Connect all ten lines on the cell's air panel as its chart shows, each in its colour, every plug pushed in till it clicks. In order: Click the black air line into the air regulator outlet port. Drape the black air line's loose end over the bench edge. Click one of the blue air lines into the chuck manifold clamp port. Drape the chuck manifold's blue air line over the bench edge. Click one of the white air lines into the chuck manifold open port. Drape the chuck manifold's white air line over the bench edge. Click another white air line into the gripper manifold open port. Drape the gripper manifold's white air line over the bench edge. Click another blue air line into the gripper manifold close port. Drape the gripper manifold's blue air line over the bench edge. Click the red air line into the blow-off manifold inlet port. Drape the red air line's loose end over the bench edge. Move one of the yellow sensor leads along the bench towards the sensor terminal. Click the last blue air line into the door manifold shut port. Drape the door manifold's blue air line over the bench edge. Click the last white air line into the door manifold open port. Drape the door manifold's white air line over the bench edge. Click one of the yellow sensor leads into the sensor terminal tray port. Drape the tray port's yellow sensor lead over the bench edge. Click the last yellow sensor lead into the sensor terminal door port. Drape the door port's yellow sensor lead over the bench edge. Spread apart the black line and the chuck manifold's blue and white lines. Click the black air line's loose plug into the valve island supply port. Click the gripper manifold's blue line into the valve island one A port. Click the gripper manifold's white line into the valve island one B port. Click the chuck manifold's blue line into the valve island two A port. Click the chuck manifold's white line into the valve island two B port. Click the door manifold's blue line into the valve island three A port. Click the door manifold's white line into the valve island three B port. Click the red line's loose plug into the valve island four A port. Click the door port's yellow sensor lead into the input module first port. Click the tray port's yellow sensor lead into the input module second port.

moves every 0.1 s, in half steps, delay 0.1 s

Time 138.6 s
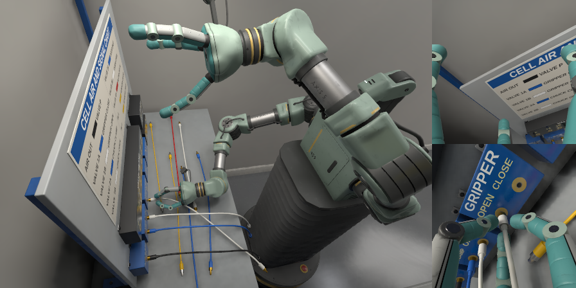C548 R461703358403511480511599502018t500483646i515509646m485508647e533675436 L480550338404517480480500598142t500582647i571459647m429459647e582570305

Rt500505500i496498500m505497499
Rt500505500m505497500
Rt500505500i496498500m499500500
Rt500505500i496498500m499501500
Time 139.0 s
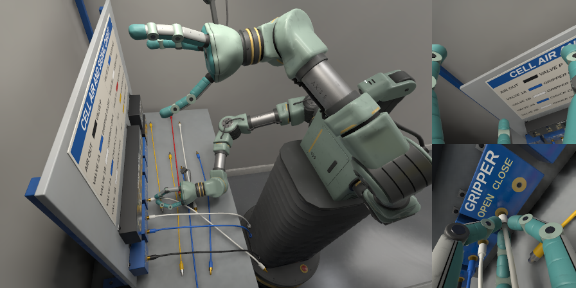C548 R461703358403512480511599502008t500489647i511507646m489506647e533675436 L480550338404517480480500598142t500582647i571459647m429459647e582570305

Rt500505500i496498500
Rt500499500i496497500
Rt500501499i499499499m502499499
R500498500t500506497i493496496m509495496
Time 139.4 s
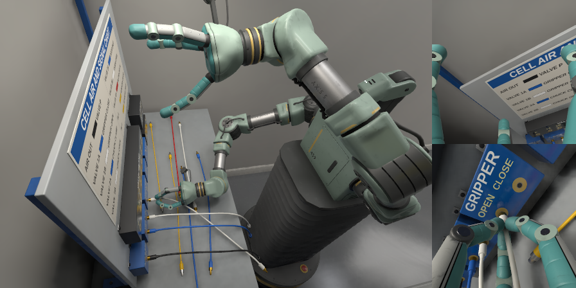C548 R461703358403511480511599502006t500491647i508505647m488507647e533675436 L480550338404517480480500598142t500582647i571459647m429459647e582570305

R496496500t500508497i492495495m510494495
R494492498t500508497i491495495m510494495
R490492500t500508496i491494494m511494494
R488492500t500508496i490494494m512493494
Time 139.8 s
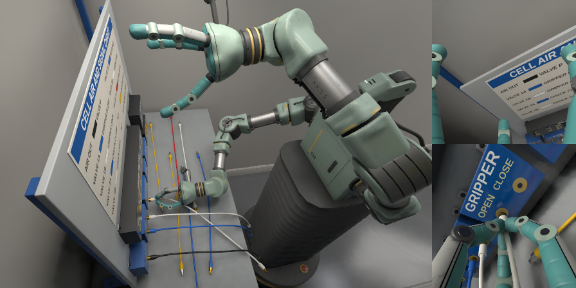C548 R461703358403512480511599502003t500494646i508505646m489507646e533675435 L480550338404517480480500598142t500582647i571459647m429459647e582570305

R484494499t500509495i489493493m513492493
R482496499i488493492m514491492
R478496499t500510494i487492491m515490491
R476496499t500511494i486492491
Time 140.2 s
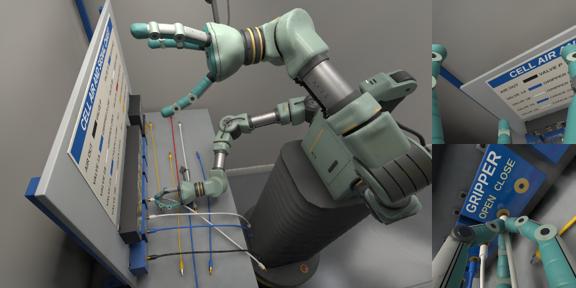C548 R460703358403512480512599502002t500495646i508504645m489508646e533675435 L480550338404517480480500598142t500582647i571459647m429459647e582570305

R474494499i485491491m517489490
R478496499t500512493i484491490m518488489
Rt500511494i486492491m515490491e494484490
Rt500507497i490495495m511492495
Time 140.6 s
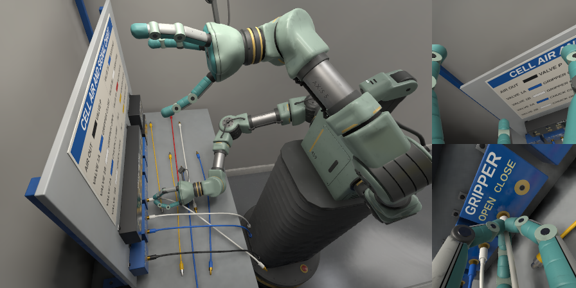C548 R459703358403512480512599502002t500495645i507504645m489508646e533674434 L480550339404517480480500598142t500582647i571459647m429459647e582570305

R480494499t500504499i494497498m507495497
hold
hold
R486496502
R494498502t500503498i494496497
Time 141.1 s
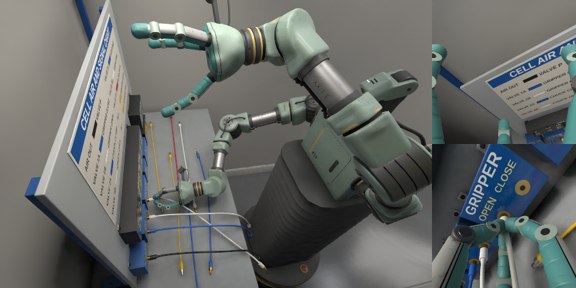C548 R459703358403512480512599502003t500495646i508505646m489508646e532673434 L480550338404517480480500598142t500582647i571459647m429459647e581570305

R496498502t500499499i498498498m504496498
R498498502t500492500i504502500m499499499
R498496502t500488501i508505501m495502500
R500494502t500488502i508506502m495503501
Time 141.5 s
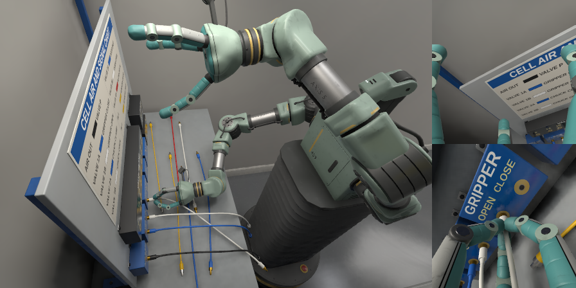C548 R459703358403512480512599502007t500490645i510505645m488507646e532673434 L479550338404518480480500598142t500582647i571459647m429459647e582570305

Rt500492501i506504501m495503501
R506494502t500497500m496502501
Rm498501500
Rt500501500m500499500
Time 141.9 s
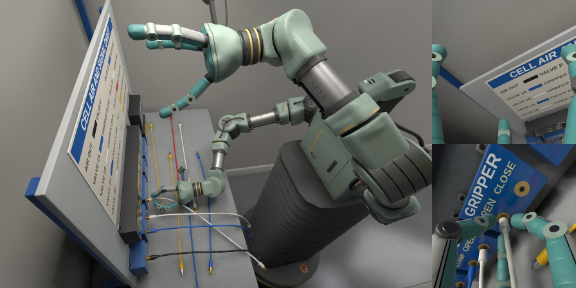C548 R459703358403511480511599502024t500480647i517509647m482510647e532673435 L480550338404517480480500598142t500582647i571459647m429459647e582569305

Rm501499500
hold
R506498500500504494500
R510498500500510488500
R516500501501518478500
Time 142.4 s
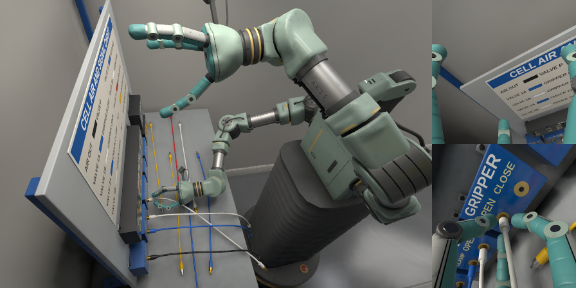C548 R459703358403513481513599502023t500481647i517510647m483510647e532673434 L480550338404517480480500598142t500582647i571459647m429459647e582569305

R520502501501522472500
R520504501499526468500
R518506503499528466500
R516508505499528466500
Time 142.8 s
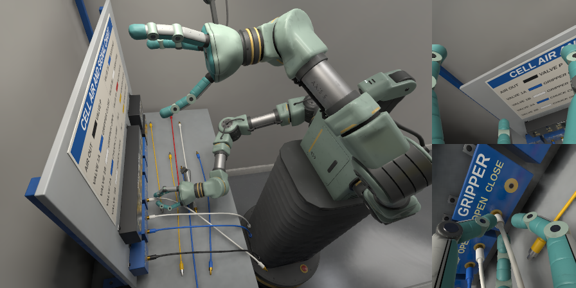C548 R462704359404529494529596499023t500481647i517510647m483509647e533675429 L480550338404517480480500598142t500582647i571459647m429459647e582569305

R514508504501528466500
R514508504501528466500
R514508504501528466500
R512506502499524470500
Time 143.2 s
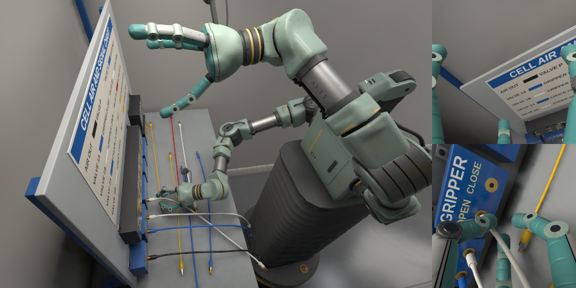C548 R464707360413548509547588492023t500481647i517510647m483509647e534675422 L480550338404517480480500598142t500582647i571459647m429459647e582569305

R510504502499518478500
R506500502500512486500
hold
hold
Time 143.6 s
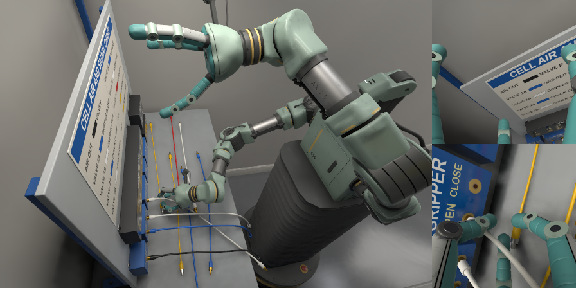C548 R466708361421559518557581487023t500481647i517510647m483509647e535675417 L480550338404517480480500598142t500582647i571459647m429459647e582569305

Rt500504500i496498500m504498500
Rt500505500m505498500
Rt500505500i496498500m505498500
Rt500505500i496497500m505497500
